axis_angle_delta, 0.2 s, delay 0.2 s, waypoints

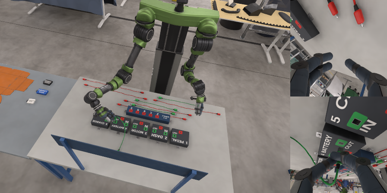R 627 -304 97, -16 59 -79, -90 -42 -13, 0, tips 0 -11 144, 12 -8 140, -12 13 146. L 400 341 97, 68 15 -72, -66 56 -51, 25, tips 0 22 146, 12 -20 146, -12 -20 146. Base. Camera 1244 -17 1203, -63 -7 -78, -21 97 8

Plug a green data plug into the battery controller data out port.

right position: 0.0 -0.1 -0.4; rotation: -0.77 -0.62 0.14 0.1; thumb: 0.0 2.6 -1.3; index: 0.0 -1.1 -0.8; middle: 0.0 -3.9 -2.7
left position: 0.0 0.1 0.0; rotation: -0.53 0.39 0.75 0.5; gripper: 2.5; thumb: 0.0 0.0 0.0; index: 0.0 0.0 0.0; middle: 0.0 0.0 0.0
base: 0.0 0.0 0.0
